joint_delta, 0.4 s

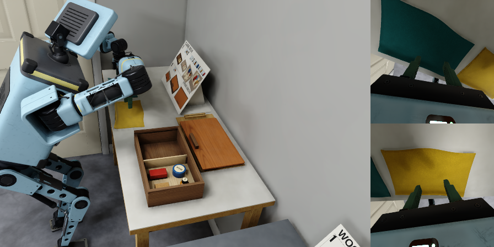R joints 143 8 -106 103 -72 73 87, 426 24 75, 0 0 -100, 4 -100 0, 56. L joints 129 62 -94 117 95 -91 -119, 457 297 70, -2 -1 -100, 11 -99 0, 56. Torso joints 339. Base. Camera 85 -1303 920, 38 73 -58, 91 -41 7

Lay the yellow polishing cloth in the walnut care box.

R498477486455507494600499 L483514509464483498334499 T503 B500500500
